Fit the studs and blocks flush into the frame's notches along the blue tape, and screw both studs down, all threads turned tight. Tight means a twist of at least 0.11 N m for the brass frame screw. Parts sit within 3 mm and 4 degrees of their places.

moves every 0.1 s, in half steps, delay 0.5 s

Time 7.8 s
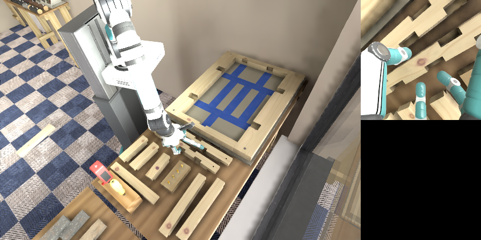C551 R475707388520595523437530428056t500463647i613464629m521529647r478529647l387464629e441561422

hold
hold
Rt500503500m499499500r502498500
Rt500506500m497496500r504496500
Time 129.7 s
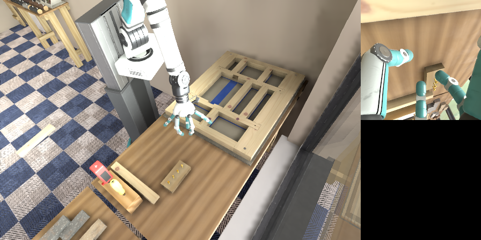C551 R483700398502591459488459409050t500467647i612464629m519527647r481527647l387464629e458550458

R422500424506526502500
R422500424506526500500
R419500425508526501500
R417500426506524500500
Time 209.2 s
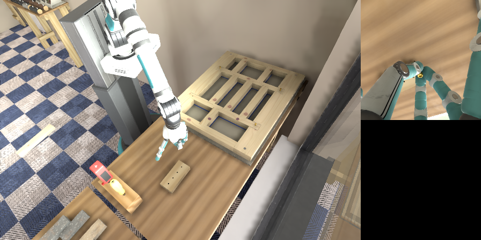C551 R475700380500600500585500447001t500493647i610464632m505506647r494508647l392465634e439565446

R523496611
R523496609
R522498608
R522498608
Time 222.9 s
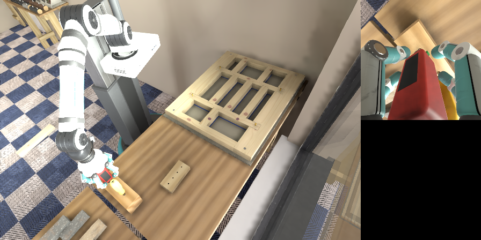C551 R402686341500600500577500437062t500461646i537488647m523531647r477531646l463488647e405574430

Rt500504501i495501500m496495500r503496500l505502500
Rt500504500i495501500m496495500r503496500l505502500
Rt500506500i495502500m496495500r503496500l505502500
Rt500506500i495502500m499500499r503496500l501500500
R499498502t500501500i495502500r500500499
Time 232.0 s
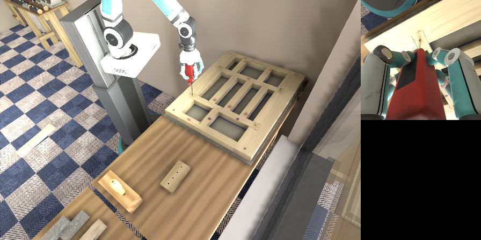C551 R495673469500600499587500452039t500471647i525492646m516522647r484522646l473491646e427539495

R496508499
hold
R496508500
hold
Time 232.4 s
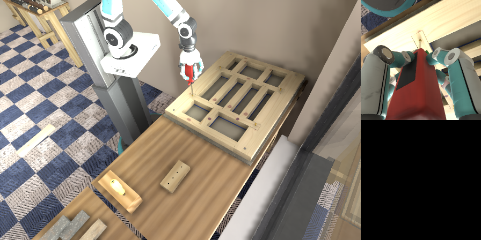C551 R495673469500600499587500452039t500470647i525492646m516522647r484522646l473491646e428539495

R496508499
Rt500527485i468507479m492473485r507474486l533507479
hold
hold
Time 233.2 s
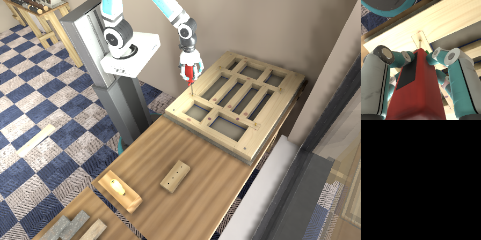C551 R495674469500600499587500451039t500470647i525492646m516522647r484522646l473491646e428539495

R498508499
hold
hold
hold
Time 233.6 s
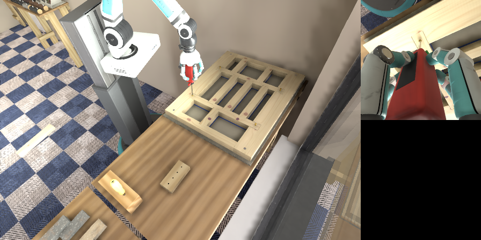C551 R495674469500600499587500451039t500470647i525492646m516522647r484522646l473491646e428539495

R496506499
hold
R496506499
hold
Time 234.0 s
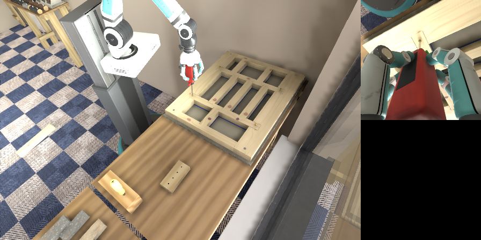C551 R495674469500600499587500451039t500470647i525492646m516522647r484522646l473491646e429539494

R496506499
hold
R496508499i468507480m493473487r506474487l533507480
hold
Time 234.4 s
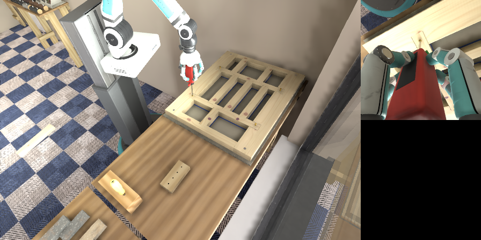C551 R495675469500600499587500451039t500470647i525492646m516522647r484522646l473491646e429539494

hold
R498506499
hold
hold
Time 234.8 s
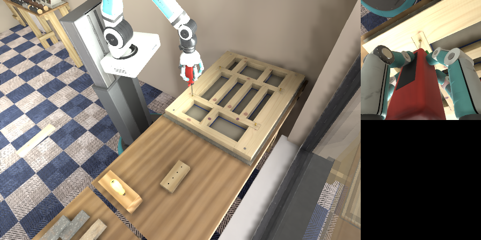C551 R495675469500600499587500451039t500470647i525492646m516522647r484522646l473491646e429539494

R496508499
Ri469508481m492474487l534505479
Ri469510480m490476487r503472487l534504479
Rr500471487l534501479
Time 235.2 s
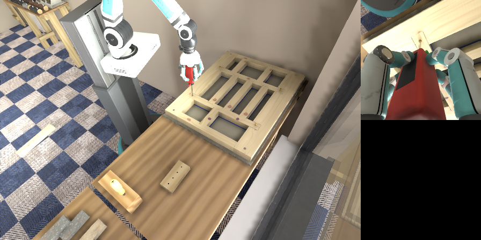C551 R495675469500600499588500452039t500470647i525491646m517521647r484522646l473491646e429540494

R497508501i469513480m485479488r497470487l534499480
hold
Ri469514480m485480488r496469487l533498481
hold
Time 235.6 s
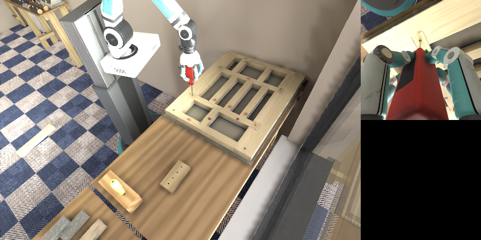C551 R495675469500600499588500453040t500470647i525489646m520519647r488524646l474494646e429540494

Ri469515480m484480488l533496481
hold
R498500499m483480487l533496481
R496492499
R496488499500496500500i468515479l533495481
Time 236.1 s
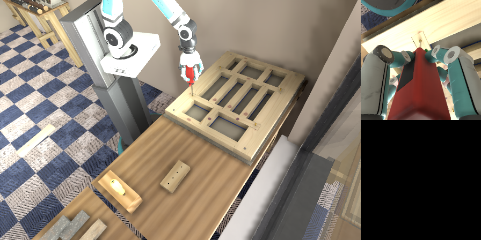C551 R495675469500600499589500454040t500470647i526488646m521519647r489524645l475494645e429540494

R498486499500482500500i468516478m483480487
R498486499500472500500
R496484499500468500500
R496484499500466500500i469512479m488477487r503473486l534500480
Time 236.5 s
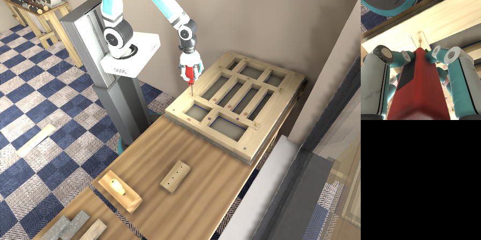C551 R495675469500600499589500454040t500470647i526489646m520519647r489523646l475493646e429540494

R498484499500468500500t500526487i471508481m483472479r521476480l531514480
R498486499500478500500
hold
Rm487472481l533512479
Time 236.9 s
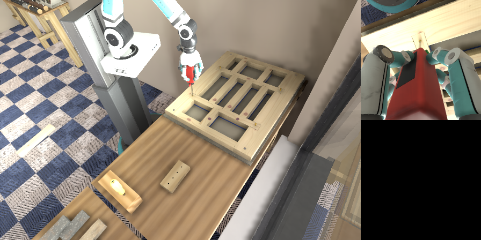C551 R495675469500600499594500466039t500470647i525492646m516521647r484521646l473489647e429539495

hold
Ri472508482r519475481l533511480
R497490501
R497478501i472509481m484472480r517474481l533510480
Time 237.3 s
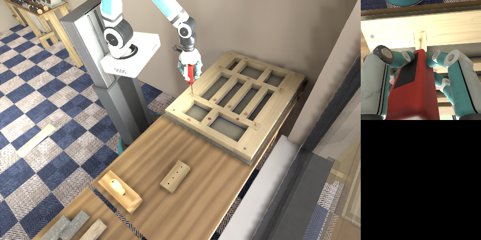C551 R495673469500600499599500488039t500470647i523494645m510523646r481520646l472489647e427539495

R510468514
R526464533
R543470557
R556476572i472509481r517474481l533509480
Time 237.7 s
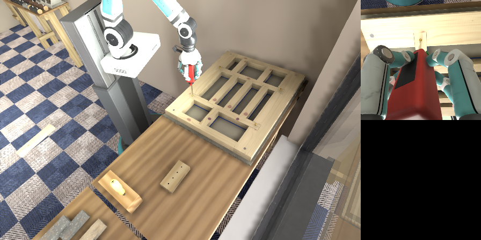C551 R495673469500600499599500489039t500470647i523494645m512522646r483521646l472489647e427539495

R564484579
R564488581
R564490581
R564492581503498499500
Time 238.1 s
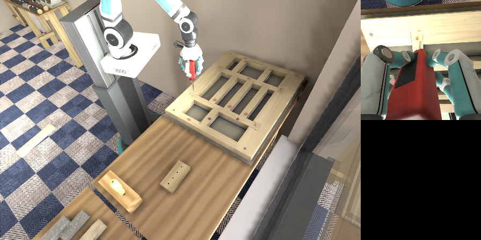C551 R498668473500600499599500488039t500470647i523494645m511523646r482520646l472489647e425538497

R564494581
R562494581503500499500
R564496579i472510481m486472480r516474481l534508480
R564498579
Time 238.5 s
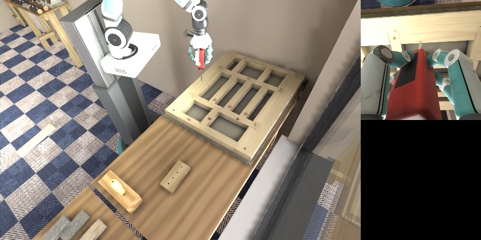C551 R512665489500600498599500488039t500470647i523494645m511523646r482520646l472488647e432540500

R558502573
R549508563
R533514542t500526486m486473481
R514516520
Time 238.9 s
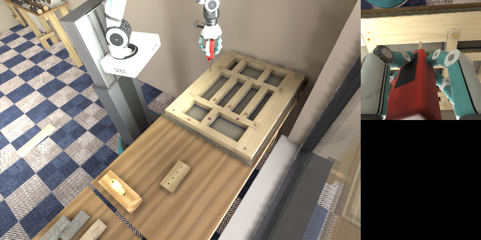C551 R524664505500600499599500489039t500470647i523494645m511523646r482520646l472488647e442543504

R502510505
hold
Rm487473482r516474481l534508480
hold
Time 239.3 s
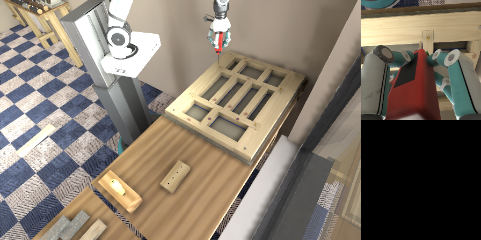C551 R539665523500600499599500489039t500470647i523494645m511522646r481519646l472488647e453549510

hold
R497502501499500502500
R500508504496500505500
R500508504m488473482r515474482
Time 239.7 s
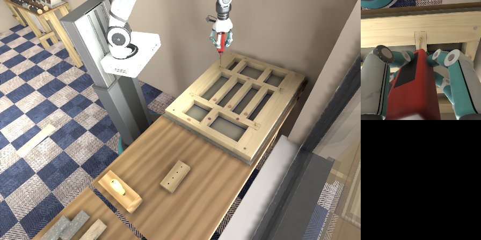C551 R542668526500600499599500489039t500470647i523494645m510523646r481519646l472487647e456551511

R499506502497500501500
R496504499
R496506499
R496506499
R498506499
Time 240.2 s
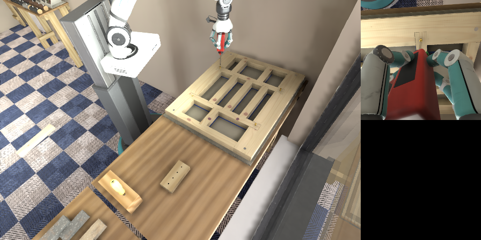C551 R542669526498600498599502489039t500470647i523494645m510523646r481519646l472487647e458553512

R498506499
R496510499
R496512499m489473483r515474482
hold
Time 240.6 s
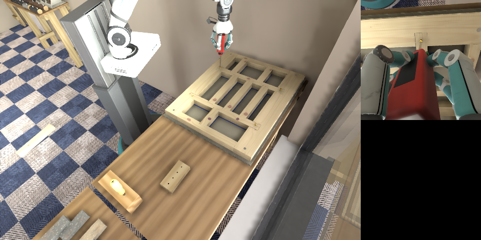C551 R542672527498600497599502489039t500470647i523494645m510523646r481519646l472487647e459554512

R496512499
hold
hold
hold
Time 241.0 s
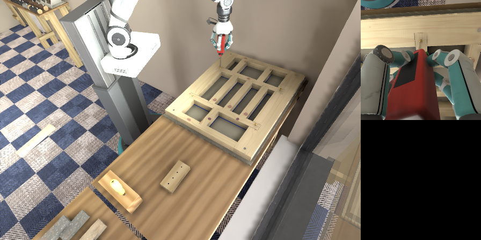C551 R542672527498600497599502489039t500470647i523495645m510523646r480519646l472487647e459554513

R496510499
R496510499t500527486i473510482m490473484r514474483
hold
R494510498
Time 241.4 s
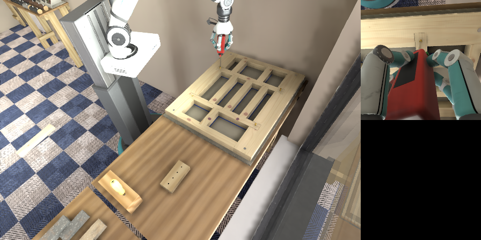C551 R542673527498600497599502489039t500470647i523495645m510523645r480519646l472487647e460554513

hold
hold
R496510499
hold
